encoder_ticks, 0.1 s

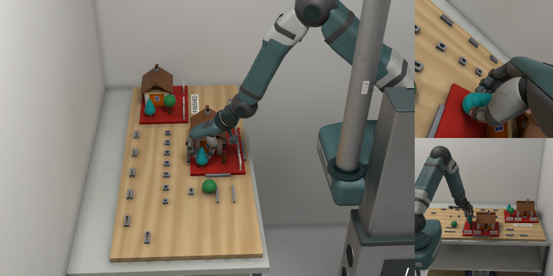R joints -68 43 115 -19 -7, 256 514 75, 9 4 -99, 28 96 6, 23, tips 15 27 124, 23 65 125, 7 66 125. Torso joints 687. Base. Camera -1079 539 1118, 81 -3 -59, -4 -100 -1
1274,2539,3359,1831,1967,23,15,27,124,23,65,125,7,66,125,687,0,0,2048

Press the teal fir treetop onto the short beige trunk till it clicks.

1274,2561,3350,1821,1968,8,16,37,122,23,60,124,6,60,124,687,0,0,2048
